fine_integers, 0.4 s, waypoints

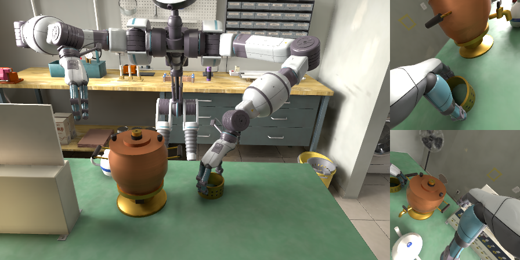R 654 -290 1146, 0 0 -100, 95 31 0, 119, tips 22 -24 146, 29 138 150, 6 140 149. L 693 165 867, 0 1 -100, -79 62 1, 96, tips 21 1 154, 29 -116 155, 6 -114 155. Base. Camera 1518 78 1482, -90 2 -43, 1 100 2
65413,-29006,114633,18449,25410,53,11900,2167,-2395,14620,2947,13776,15021,598,14006,14902,69292,16513,86726,13763,-28239,-93,9590,2127,126,15380,2938,-11567,15520,582,-11440,15455,0,0,0

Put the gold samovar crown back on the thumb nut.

64585,-28514,113538,18669,25246,52,11900,2131,-2401,14550,2993,14299,14641,601,14009,14896,69269,16537,87020,13764,-28239,-90,7726,2327,-4474,15080,2881,-8680,15426,573,-9812,15352,-8,-3,3
